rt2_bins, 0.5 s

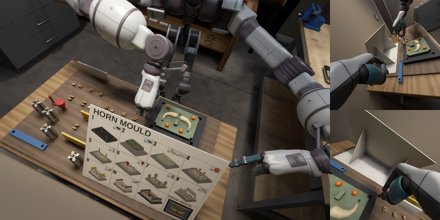R 780 -101 927, 1 -1 -100, 97 -23 2, 0, tips 21 48 153, 24 70 155, 9 55 80. L 929 302 954, 3 -14 -99, -26 95 -14, 0, tips 44 -96 117, 40 -136 150, 8 -50 80. Base. Camera 1135 -41 1494, -57 1 -82, -16 98 13

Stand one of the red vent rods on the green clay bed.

0 111 173 122 128 128 128 255 129 129 128 128 128 128 128 129 128 128 128 128 128 128 128 255 128 128 128 128 128 128 128 128 128 128 128 128
